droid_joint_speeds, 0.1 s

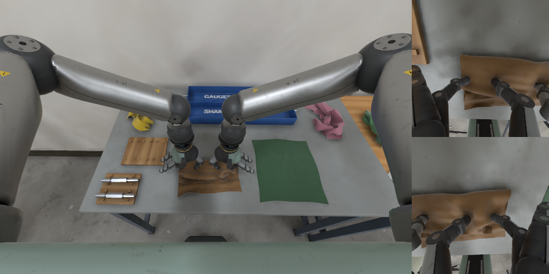R joints 96 19 -121 110 -60 -3 -92, 431 -75 38, -1 1 -100, 0 -100 -1, 35, tips 0 -27 144, 23 101 131, 0 26 147, -23 101 131. L joints 96 18 -121 109 -59 -3 -93, 435 70 35, -1 -2 -100, 0 -100 2, 38, tips 0 29 146, 23 -103 129, 0 -26 146, -23 -101 131. Torso joints 812. Base. Head 0 54. Camera 126 0 669, 58 0 -81, 0 -100 0

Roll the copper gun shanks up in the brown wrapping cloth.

[0.01, -0.01, -0.01, -0.23, 0.02, 0.12, -0.20, 0.70, 0.000, 0.000, 0.000, 0.000, 0.000, 0.000, 0.000, 0.000, 0.000, 0.000, 0.000, 0.000, 0.01, -0.03, 0.00, -0.26, 0.01, 0.13, -0.19, 0.69, 0.000, 0.000, 0.000, 0.000, 0.000, 0.000, 0.000, 0.000, 0.000, 0.000, 0.000, 0.000, 0.000, 0.000, 0.000, 0.00, 0.00, 0.00]
